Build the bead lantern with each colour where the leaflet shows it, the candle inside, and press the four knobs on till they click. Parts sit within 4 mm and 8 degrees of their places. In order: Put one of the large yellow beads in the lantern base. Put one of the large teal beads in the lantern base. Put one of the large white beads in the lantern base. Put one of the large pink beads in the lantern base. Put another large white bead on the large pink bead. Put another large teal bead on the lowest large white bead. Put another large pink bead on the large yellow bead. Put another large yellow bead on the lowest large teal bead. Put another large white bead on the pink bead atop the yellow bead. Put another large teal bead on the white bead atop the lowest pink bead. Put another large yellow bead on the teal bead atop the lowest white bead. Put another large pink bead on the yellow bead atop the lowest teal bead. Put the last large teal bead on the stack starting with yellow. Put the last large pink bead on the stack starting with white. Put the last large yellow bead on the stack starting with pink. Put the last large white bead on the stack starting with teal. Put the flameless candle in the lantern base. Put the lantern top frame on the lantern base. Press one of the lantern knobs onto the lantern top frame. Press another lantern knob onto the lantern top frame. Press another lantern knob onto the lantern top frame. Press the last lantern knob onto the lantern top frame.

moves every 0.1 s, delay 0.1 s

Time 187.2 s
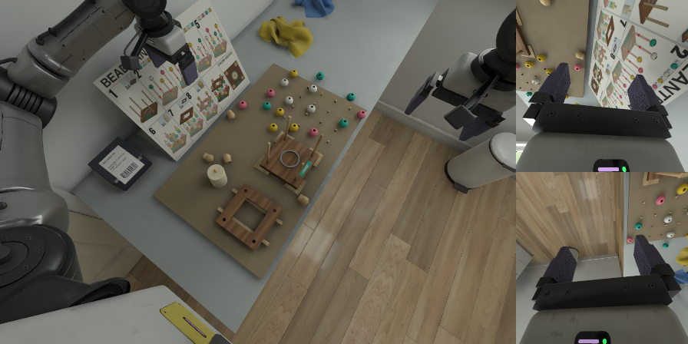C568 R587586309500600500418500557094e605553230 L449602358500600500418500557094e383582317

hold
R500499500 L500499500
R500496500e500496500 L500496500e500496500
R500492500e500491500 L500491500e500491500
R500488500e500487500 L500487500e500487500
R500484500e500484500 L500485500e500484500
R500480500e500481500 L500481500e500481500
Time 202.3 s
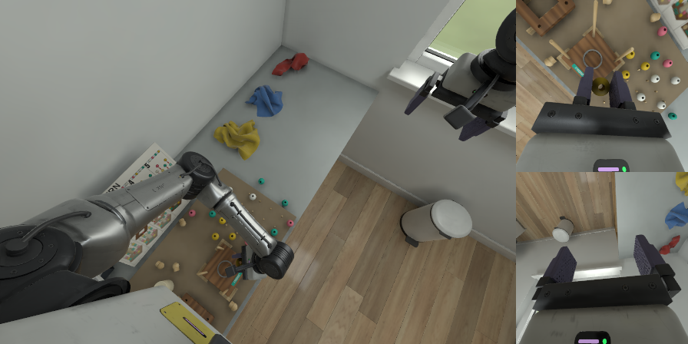C568 R588589311500600500417500556094e607555233 L484695245433574495491499600028e457637301

hold
hold
L500503500e503498500
L500507500e505497501
L500507500e506496502
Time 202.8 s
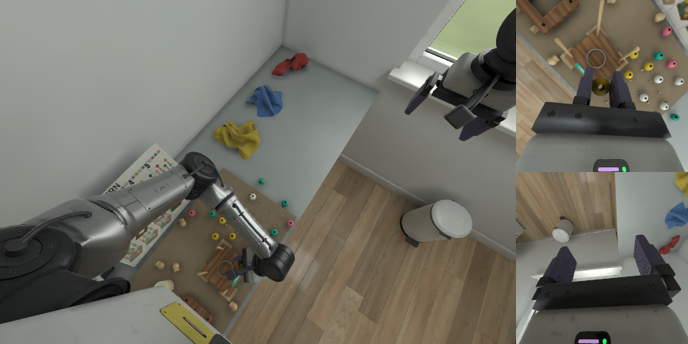C568 R587589311500600500417500556094e607555233 L484697244434575494491500600028e459636301

L500505500e506496502
L500506500e504499500
L500509500
L500516500
L499526499
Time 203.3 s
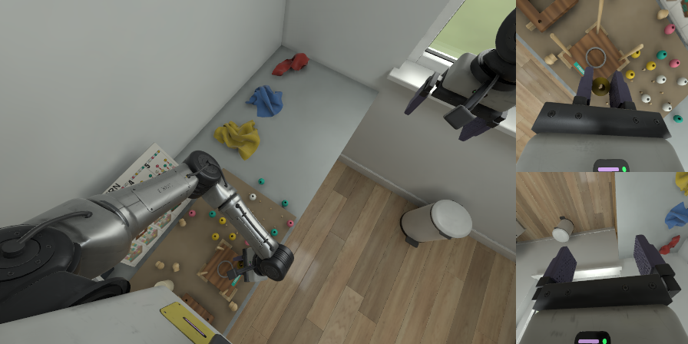C568 R588589311500600500417500556094e607555233 L485700245434575494490500600028e461636300

L499535499
L499543501
L499546501500500500500
L500544501500500500504
L500533501
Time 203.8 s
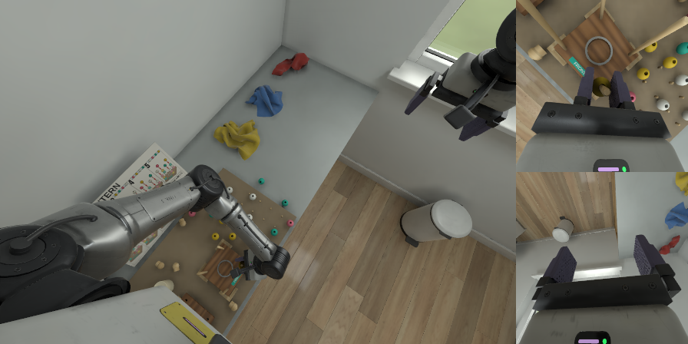C568 R588589311500600500417500556094e607555233 L485722244433574493490500600027e463644289

L500521501500500499513
L500511501
L500506500
hold
hold
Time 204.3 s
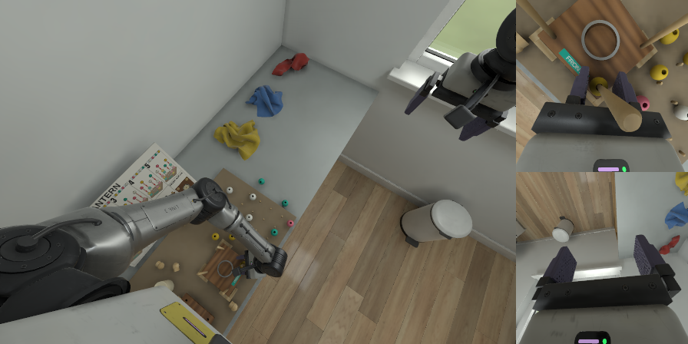C568 R588589311500600500417500556094e607555233 L484731244433574493490500600040e463646285

hold
hold
hold
L500492501500499500503
L500482502
L501467505500499499500
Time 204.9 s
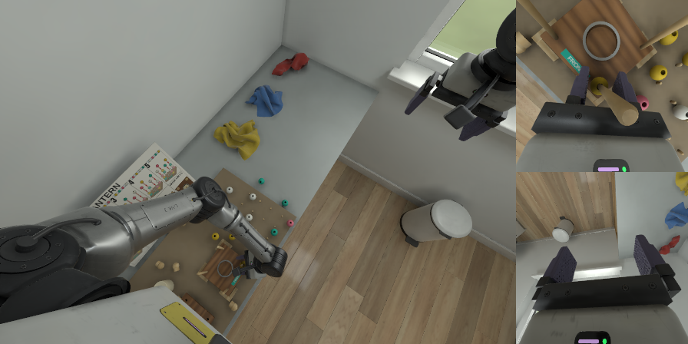C568 R588589311500600500417500556094e607555233 L485728244434575493490500599040e463645286

L501454505500499499500
L501446506501499499500
L501444506500498499500
L502449510500497498500
L503460516501496497500
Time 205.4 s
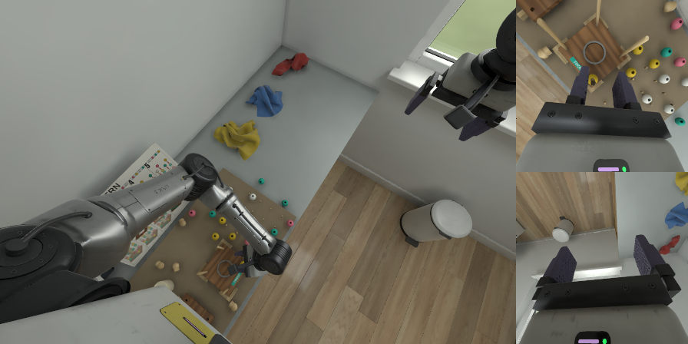C568 R587589311500600500417500556094e607555233 L485699249437577491486500599043e456636303

L506481527501493494500e487481523
L508501538501490492500
L510516547503488490500
L511524550504487488500
L511526552504487488500
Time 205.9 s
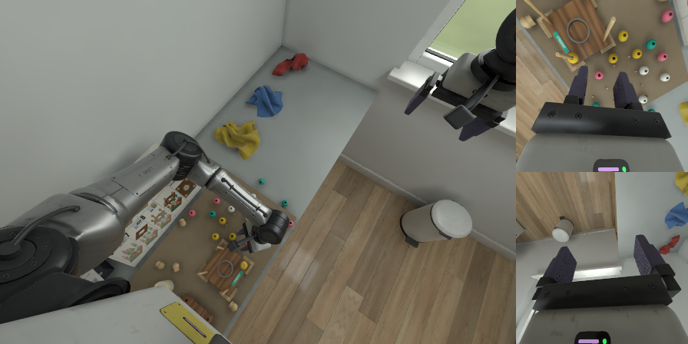C568 R588589311500600500417500556094e607555233 L490700269453587484468500595043e446628312

L512526553504487488500
L512527553505487488500
L512527553506487488500e490498502
L511527553507487489500e494499501
L512526553508486489500e498502499
